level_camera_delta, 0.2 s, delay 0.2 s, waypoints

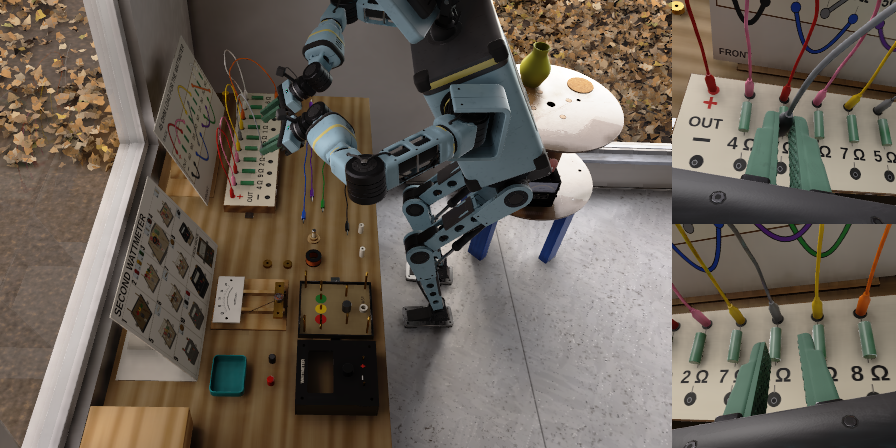R -164 1312 1645, -77 62 -15, -18 1 98, 24. L -149 1277 1448, -78 63 7, 9 0 100, 10. Base. Camera 1420, 3 74 67, 100 -4 0

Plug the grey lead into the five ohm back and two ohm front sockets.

R578446545501500500500 L526528550500471500490 B500500500
